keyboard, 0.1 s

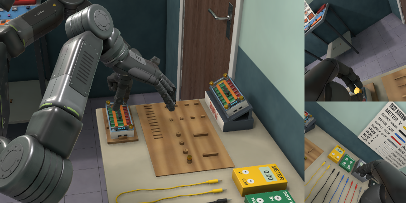R -20 498 811, 0 100 0, 98 0 19, 96, tips 15 -12 123, 21 106 124, 4 106 125, -13 107 122, -28 104 102. L -98 797 1337, 0 100 0, 40 0 -92, 6, tips 15 -37 124, 24 -57 125, 6 -58 125, -11 -43 56, -22 -41 51. Base. Camera 856, 0 52 85, 100 0 0

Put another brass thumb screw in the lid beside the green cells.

L> q1 x6 thumb 0 2 0 middle 1 -2 1
